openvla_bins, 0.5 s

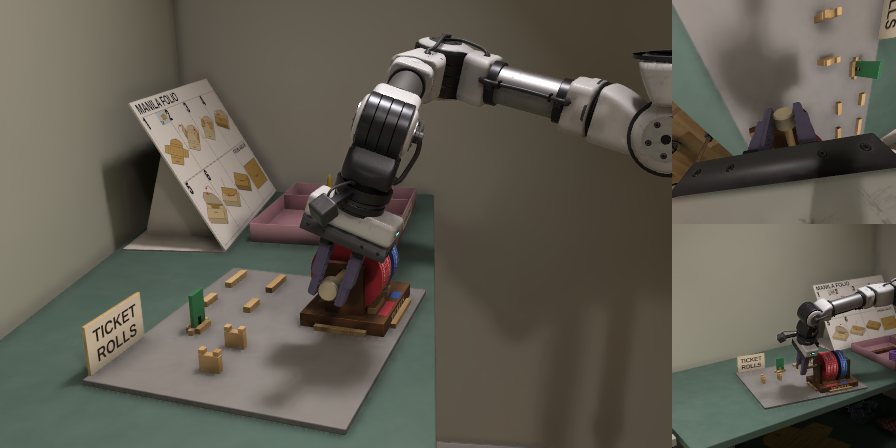R -9 83 871, -29 88 39, -90 -39 20, 26. Camera 429, -2 -95 -30

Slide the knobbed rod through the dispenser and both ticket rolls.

128 130 129 136 132 127 45
